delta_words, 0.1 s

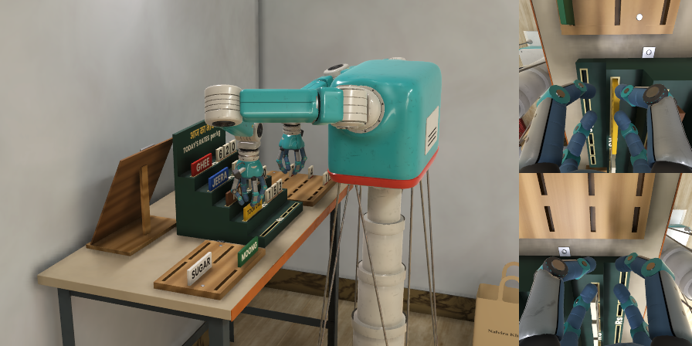R 103 709 2386, 0 100 0, 40 0 -92, 33, tips 0 -23 123, 23 0 123, 0 23 123, -23 0 123. L -36 702 2049, 0 100 0, -92 0 -38, 33, tips 0 23 123, 23 0 123, 0 -23 123, -24 0 123. Base. Camera 1618, 0 29 96, 100 1 0

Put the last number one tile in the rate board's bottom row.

R right 30 down 11 away 43 tipaway 0 open 1t500500499i500500500m500501500r500500500 L left 2 down 6 near 45 tipaway 0t500500500i500500500m500500500r501500500 B500500500
